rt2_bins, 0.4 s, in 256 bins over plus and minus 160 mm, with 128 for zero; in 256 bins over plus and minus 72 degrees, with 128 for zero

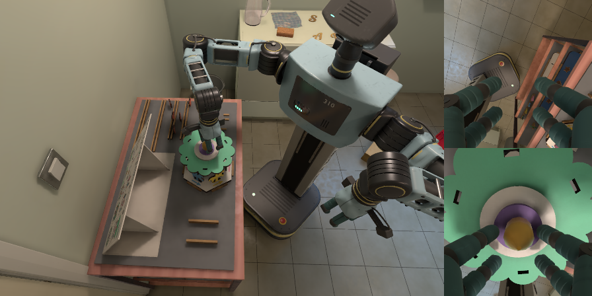R 406 -202 190, 0 0 -100, -36 -93 0, 37, tips 19 -27 131, 19 27 131, -19 26 131, -19 -26 131. L 359 250 307, 0 0 -100, 91 -41 0, 33, tips 19 25 131, 19 -25 131, -19 -25 131, -19 25 131. Base. Camera 717 186 936, -37 -39 -84, -72 69 0

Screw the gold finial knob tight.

0 132 116 128 128 128 215 170 128 128 128 128 128 128 128 128 128 128 128 128 128 128 128 128 128 128 179 128 128 128 128 128 128 128 128 128 128 128 128 128 128 128
